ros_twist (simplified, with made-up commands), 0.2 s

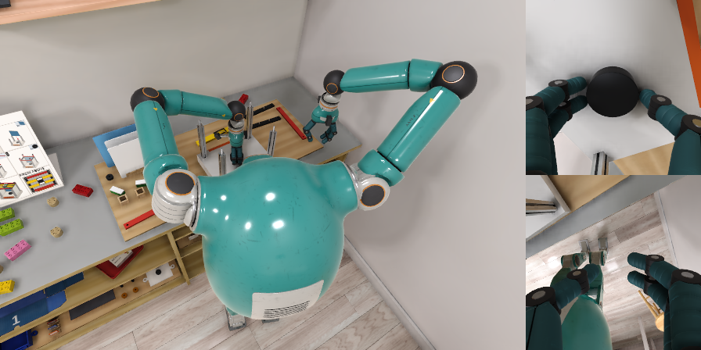R 299 -242 254, 0 1 -100, -6 -100 -1, 31, tips 0 -25 145, 12 23 147, -12 23 147. L 411 32 75, 0 -3 -100, 99 -14 0, 58, tips 0 38 146, 12 -37 147, -12 -37 147. Base. Camera -383 159 1001, 58 -18 -79, -20 -98 8

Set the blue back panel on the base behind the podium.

right_twist: {linear: {x: 0.000, y: 0.000, z: 0.000}, angular: {x: 0.00, y: 0.00, z: 0.00}}
right_gripper: {position: 0.030}
right_thumb: {thumb_x: 0.000, thumb_y: 0.000, thumb_z: 0.000}
right_index: {index_x: 0.000, index_y: 0.000, index_z: 0.000}
right_middle: {middle_x: 0.000, middle_y: 0.000, middle_z: 0.000}
left_twist: {linear: {x: 0.000, y: 0.000, z: 0.069}, angular: {x: 0.00, y: 0.00, z: 0.00}}
left_gripper: {position: 0.059}
left_thumb: {thumb_x: 0.000, thumb_y: 0.000, thumb_z: 0.000}
left_index: {index_x: 0.000, index_y: 0.000, index_z: 0.000}
left_middle: {middle_x: 0.000, middle_y: 0.000, middle_z: 0.000}
cmd_vel: {linear: {x: 0.000, y: 0.000}, angular: {z: 0.00}}
